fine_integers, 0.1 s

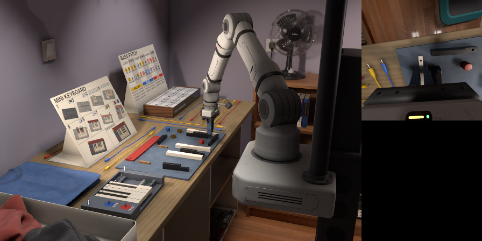R 406 -463 22, 0 -1 -100, 10 100 -1, 9. Base. Camera -66 1389 718, 30 -90 -32, -95 -32 0
40581,-46296,2168,1533,31348,-84,856,0,0,0

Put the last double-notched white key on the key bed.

40606,-46237,4300,1465,31351,-84,0,25,0,0
